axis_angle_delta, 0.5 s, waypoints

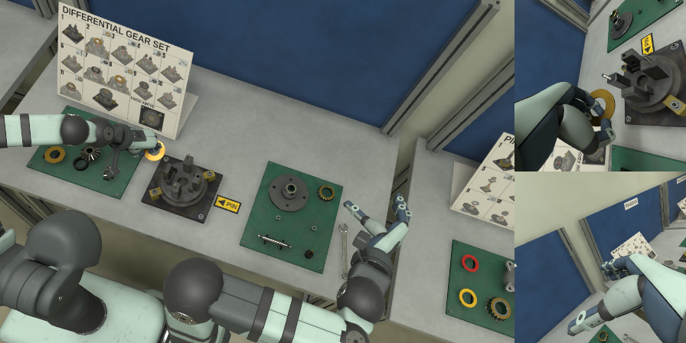R 384 -426 1380, 83 44 -36, 47 -88 0, 81, tips 13 -10 103, 18 89 104, 3 90 105, -11 90 102. L 483 103 1029, 9 9 -99, -67 75 0, 3, tips 15 -28 91, 15 -48 92, 5 -38 53, -9 -36 47. Base. Camera 33 -221 2039, 45 2 -89, 31 -94 13

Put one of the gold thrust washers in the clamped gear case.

right position: 0.0 -0.2 -0.1
left position: -1.2 -8.7 -2.4; rotation: -0.04 0.05 1.00 12.2; gripper: 0.0; thumb: 0.1 -0.6 -0.3; index: 0.1 0.5 -0.3; middle: 0.0 0.0 0.0; ring: 0.0 0.0 0.0
base: 0.0 0.0 0.0
